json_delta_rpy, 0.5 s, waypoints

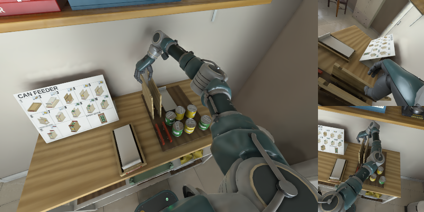R 667 -203 1074, -1 0 -100, 9 100 0, 33, tips 15 23 124, 24 71 125, 6 71 125, -10 40 66, -21 39 60. Base. Head -25 50. Camera 125 -37 1517, 57 -27 -77, -43 -90 0

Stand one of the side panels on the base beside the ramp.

{"arm": {"position": {"x": 1.7, "y": -1.5, "z": -6.0}, "rotation": {"roll": -0.3, "pitch": -0.2, "yaw": 0.0}, "grip": 0.30, "thumb": {"thumb_x": 0.0, "thumb_y": 2.9, "thumb_z": 0.0}, "index": {"index_x": 0.0, "index_y": -3.0, "index_z": 0.0}, "middle": {"middle_x": 0.0, "middle_y": -3.9, "middle_z": 0.0}, "ring": {"ring_x": 0.0, "ring_y": 0.1, "ring_z": 0.1}, "little": {"little_x": 0.2, "little_y": 0.0, "little_z": 0.1}}, "base": {"forward": -0.1, "left": 0.0, "turn_left": 0.0}}
